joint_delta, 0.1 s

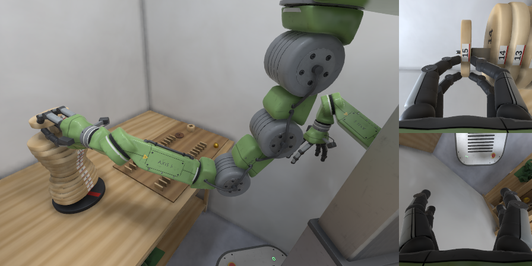R joints -17 -65 67 107 127 139 54, 260 -141 147, 0 0 -100, 0 100 0, 126, tips 18 -74 147, 18 74 147, -18 74 147, -18 -74 147. L joints 83 1 18 96 60 -42 -32, 262 791 345, 54 84 -2, -1 -2 -100, 12, tips 19 14 146, 18 -14 146, -18 -14 146, -18 14 145. Torso joints 748. Base. Camera -273 480 637, 82 -20 -53, -19 -98 8

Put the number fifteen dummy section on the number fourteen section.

L500500500500500500500501t500501500i500499500m500499500r500501500 B500500500
